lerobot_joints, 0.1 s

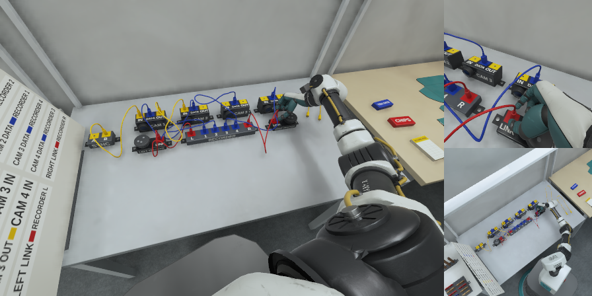R joints 25 54 63 81 -63 -8, 503 -558 835, 8 45 -89, 98 -19 -1, 12, tips 16 27 124, 15 66 126, 7 44 68, -10 41 61, -22 40 55. Torso joints 311. Base. Head -29 50. Camera 88 -43 1403, 52 -31 -80, -48 -88 3
{"j1.pos": 25.3, "j2.pos": 54.5, "j3.pos": 63.0, "j4.pos": 80.9, "j5.pos": -63.1, "j6.pos": -7.7, "grip.pos": 13, "thumb_x.pos": 15.9, "thumb_y.pos": 27.2, "thumb_z.pos": 124.5, "index_x.pos": 14.9, "index_y.pos": 65.6, "index_z.pos": 125.8, "middle_x.pos": 6.6, "middle_y.pos": 43.6, "middle_z.pos": 68.3, "ring_x.pos": -10.1, "ring_y.pos": 41.2, "ring_z.pos": 60.8, "little_x.pos": -22.0, "little_y.pos": 40.1, "little_z.pos": 55.1, "t1.pos": 311.1, "forward.pos": 0.0, "left.pos": 0.0, "turn_left.pos": 0.0, "pan.pos": -28.6, "tilt.pos": 49.7}

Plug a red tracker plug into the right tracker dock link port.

{"j1.pos": 18.9, "j2.pos": 55.4, "j3.pos": 76.1, "j4.pos": 68.0, "j5.pos": -60.1, "j6.pos": 2.0, "grip.pos": 12, "thumb_x.pos": 14.8, "thumb_y.pos": 28.2, "thumb_z.pos": 124.5, "index_x.pos": 14.7, "index_y.pos": 65.4, "index_z.pos": 125.8, "middle_x.pos": 6.6, "middle_y.pos": 43.6, "middle_z.pos": 73.3, "ring_x.pos": -10.1, "ring_y.pos": 40.2, "ring_z.pos": 65.8, "little_x.pos": -21.0, "little_y.pos": 39.1, "little_z.pos": 59.1, "t1.pos": 311.1, "forward.pos": 0.0, "left.pos": 0.0, "turn_left.pos": 0.0, "pan.pos": -28.6, "tilt.pos": 49.7}
